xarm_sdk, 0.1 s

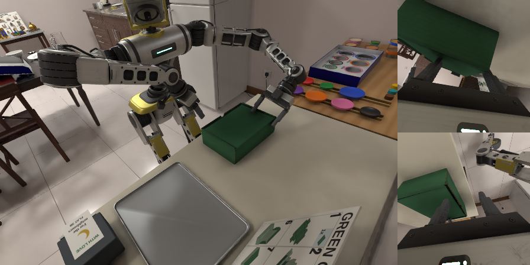R 305 -29 140, 2 43 -90, -100 4 0, 68. L 483 182 85, -13 -77 -63, 98 -2 -18, 95. Base. Camera 864 -435 604, -62 45 -64, 65 75 -10
right.set_servo_cartesian([305.0, -28.5, 140.1, -180.0, 25.2, -92.0])
right.set_gripper_position(525)
left.set_servo_cartesian([482.7, 181.6, 85.0, -164.3, 49.2, 100.6])
left.set_gripper_position(737)
base.move(0.0, 0.0, 0.0)

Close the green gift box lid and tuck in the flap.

right.set_servo_cartesian([326.7, -75.7, 147.5, -180.4, 24.9, -92.2])
right.set_gripper_position(250)
left.set_servo_cartesian([483.4, 181.9, 83.5, -166.4, 49.0, 99.0])
left.set_gripper_position(736)
base.move(0.0, -0.1, 0.0)
